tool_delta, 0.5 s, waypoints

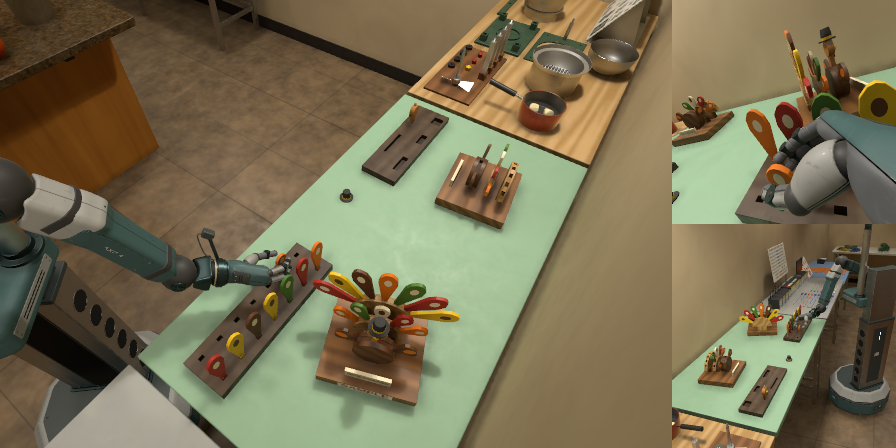R -132 840 530, 51 46 73, 82 0 -58, 25, tips 15 27 124, 21 67 125, 5 67 125. Base. Camera 920, 1 80 60, 100 -1 0

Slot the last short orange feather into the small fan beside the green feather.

R500501499500500500490t500505500i500496500m500494500 B500500500
